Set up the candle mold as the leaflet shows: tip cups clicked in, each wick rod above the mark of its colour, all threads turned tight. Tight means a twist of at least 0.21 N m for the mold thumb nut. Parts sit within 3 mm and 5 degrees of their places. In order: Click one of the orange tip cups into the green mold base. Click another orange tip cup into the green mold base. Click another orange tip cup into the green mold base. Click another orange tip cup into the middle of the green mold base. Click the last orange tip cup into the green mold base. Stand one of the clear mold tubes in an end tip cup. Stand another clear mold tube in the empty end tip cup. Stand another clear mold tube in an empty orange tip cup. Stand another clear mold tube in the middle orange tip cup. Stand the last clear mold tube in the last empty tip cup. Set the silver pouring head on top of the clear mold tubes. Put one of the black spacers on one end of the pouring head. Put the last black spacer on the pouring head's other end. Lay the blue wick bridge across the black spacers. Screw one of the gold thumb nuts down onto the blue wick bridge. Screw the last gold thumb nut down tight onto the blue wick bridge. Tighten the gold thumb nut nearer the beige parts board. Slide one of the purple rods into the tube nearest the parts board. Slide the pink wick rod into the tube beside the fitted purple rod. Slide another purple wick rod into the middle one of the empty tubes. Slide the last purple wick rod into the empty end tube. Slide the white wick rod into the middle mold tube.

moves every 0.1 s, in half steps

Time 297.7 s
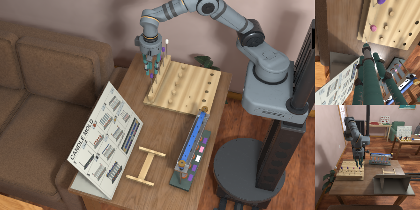C551 R493816561500600500577500564030e548724568

R503534504e501520506
R500538502e499522504
R498532500
R500520498
hold
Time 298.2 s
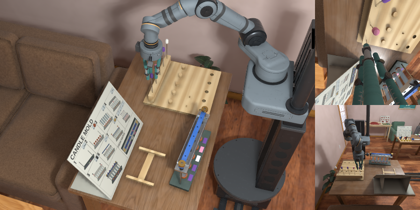C551 R493824561500600500576500565030e548728568

hold
R500500502500500500477
hold
hold
hold
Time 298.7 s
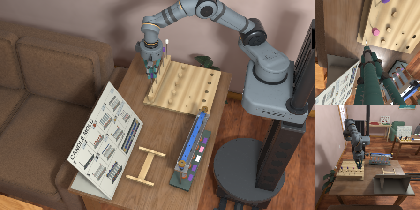C551 R493825562500600500576500565016e548728568

hold
hold
hold
hold
R500468500
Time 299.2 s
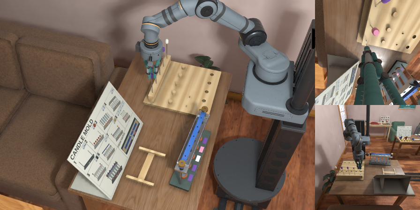C551 R493824562500600500576500565014e548728568

R504436497
R516426485500494500500
R531432466500486500500
R548444445500478500500
R562454433500472500500
